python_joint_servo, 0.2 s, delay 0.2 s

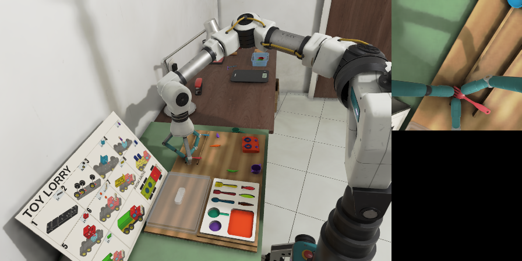R joints 109 31 -119 87 -77 68 47, 583 -97 -1, -1 0 -100, -100 -6 1, 13, tips 0 -12 167, 13 7 168, -12 5 168. Torso joints 255. Camera 255 610 699, 30 -76 -58, -95 -30 -9
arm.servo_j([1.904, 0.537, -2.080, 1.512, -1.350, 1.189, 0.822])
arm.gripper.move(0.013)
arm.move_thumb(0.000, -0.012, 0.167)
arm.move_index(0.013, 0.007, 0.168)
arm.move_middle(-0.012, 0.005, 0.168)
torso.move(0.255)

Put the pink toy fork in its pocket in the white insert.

arm.servo_j([1.951, 0.549, -2.093, 1.560, -1.349, 1.174, 0.851])
arm.gripper.move(0.000)
arm.move_thumb(0.000, -0.010, 0.166)
arm.move_index(0.009, 0.005, 0.165)
arm.move_middle(-0.007, 0.004, 0.166)
